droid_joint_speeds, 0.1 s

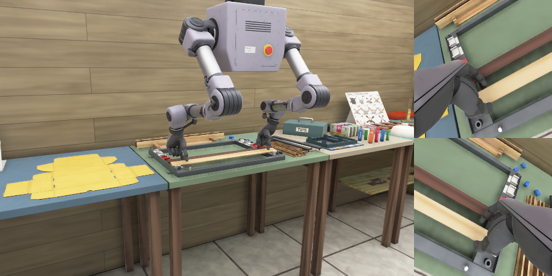R joints -49 -1 132 8 -65 1, 130 -232 51, -34 17 -92, 94 0 -34, 27, tips 15 18 124, 23 77 125, 5 43 73, -11 40 65, -27 38 59. L joints -49 -2 132 8 -66 0, 132 230 52, -34 -17 -92, -94 1 35, 26, tips 15 -18 124, 23 -74 126, 5 -43 73, -11 -40 65, -27 -38 59. Torso joints 731. Base. Camera -1124 770 462, 86 -45 -22, -46 -89 0

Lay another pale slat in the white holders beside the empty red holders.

[-0.03, -0.04, 0.02, -0.01, 0.00, -0.03, 0.72, 0.000, 0.000, 0.000, 0.000, 0.000, 0.000, 0.000, 0.001, 0.009, 0.000, 0.000, 0.000, 0.000, 0.000, 0.000, -0.06, 0.04, 0.07, 0.02, -0.01, 0.03, 0.73, 0.000, 0.000, 0.000, 0.000, 0.000, 0.000, 0.000, -0.001, 0.009, 0.000, 0.000, 0.000, 0.000, 0.000, 0.000, 0.000, 0.000, 0.000, 0.00]
